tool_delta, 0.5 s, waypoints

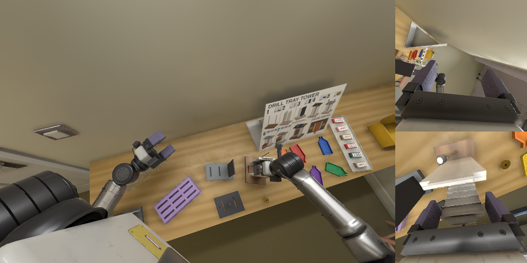R 316 715 99, 0 100 0, 100 0 -9, 92. L -120 550 184, 76 -4 65, -21 -96 18, 94. Base. Camera 867, 0 92 39, 100 0 0

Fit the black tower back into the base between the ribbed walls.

R503453439500500494450 L500500500 B500500500
